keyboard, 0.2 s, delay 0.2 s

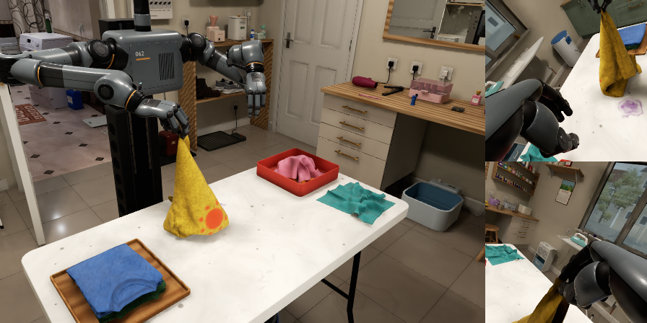R -161 384 981, 47 87 13, 85 -40 -34, 0, tips 18 44 121, 24 58 124, 6 53 123, -14 43 56. L 46 401 1258, 0 100 0, -15 0 99, 29, tips 17 -24 124, 26 -70 125, 6 -70 125, -13 -40 67. Base. Camera 735, 2 43 90, 100 -4 0

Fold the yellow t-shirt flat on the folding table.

R> r16 L> r17
